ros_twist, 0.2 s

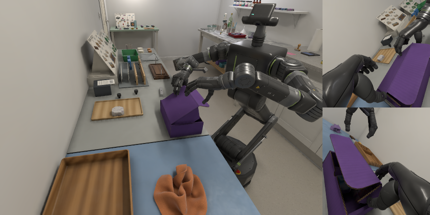R 533 -73 128, 44 23 -87, 77 40 50, 56, tips 15 11 124, 24 82 126, 7 82 125, -10 40 66, -22 39 60. L 579 115 208, 16 -33 -93, -50 79 -37, 66, tips 15 -6 124, 21 -87 125, 4 -87 125, -13 -88 122, -27 -90 109. Base. Camera 1078 614 590, -44 -71 -54, -85 52 1

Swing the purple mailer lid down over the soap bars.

right_twist: {linear: {x: 0.000, y: 0.000, z: 0.000}, angular: {x: 0.00, y: 0.00, z: 0.00}}
right_gripper: {position: 0.055}
right_thumb: {thumb_x: 0.000, thumb_y: 0.000, thumb_z: 0.000}
right_index: {index_x: 0.000, index_y: 0.000, index_z: 0.000}
right_middle: {middle_x: 0.000, middle_y: 0.000, middle_z: 0.000}
right_ring: {ring_x: 0.000, ring_y: 0.000, ring_z: 0.000}
right_little: {little_x: 0.000, little_y: 0.000, little_z: 0.000}
left_twist: {linear: {x: -0.066, y: -0.061, z: -0.016}, angular: {x: 0.45, y: 0.39, z: 0.62}}
left_gripper: {position: 0.066}
left_thumb: {thumb_x: 0.000, thumb_y: 0.000, thumb_z: 0.000}
left_index: {index_x: 0.000, index_y: 0.000, index_z: 0.000}
left_middle: {middle_x: 0.000, middle_y: 0.000, middle_z: 0.000}
left_ring: {ring_x: 0.000, ring_y: 0.000, ring_z: 0.000}
left_little: {little_x: 0.000, little_y: 0.000, little_z: 0.000}
cmd_vel: {linear: {x: 0.000, y: 0.000}, angular: {z: 0.00}}
